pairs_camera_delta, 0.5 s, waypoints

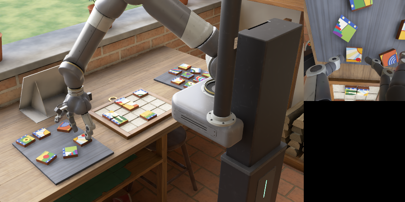R -282 121 1509, 2 87 49, -72 -33 61, 61, tips 0 -43 176, 30 125 157, 0 41 178, -30 124 157. Base. Camera 906, -2 -87 -49

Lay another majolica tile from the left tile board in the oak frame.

position x=+0 y=+20 z=+10 grip=-5 thumb thumb_x=+0 thumb_y=+4 thumb_z=+0 index index_x=+0 index_y=+0 index_z=+0 middle middle_x=+0 middle_y=-4 middle_z=+0 | base forward=+0 left=+0 turn_left=+0.0
